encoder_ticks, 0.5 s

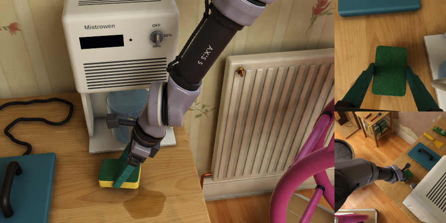R joints -59 66 -10 88 119 -2 86, 694 460 789, 38 26 -89, 55 -84 -1, 63. Camera 290 819 1447, 45 -60 -66, -80 -60 1
1377,2800,1935,3048,3401,2030,3023,63

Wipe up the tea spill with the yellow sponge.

1288,2811,1800,3127,3412,2213,2925,44
